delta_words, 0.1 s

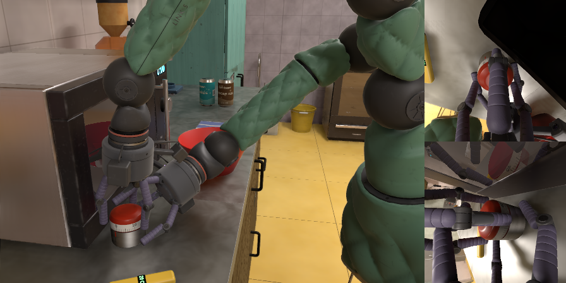R -154 365 558, -71 33 -62, -44 47 76, 86. L -152 351 558, -11 99 8, -83 -14 54, 69. Camera 1304, 0 35 94, 100 0 0

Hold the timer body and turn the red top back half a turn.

R away 1 close 20 L right 0 close 13
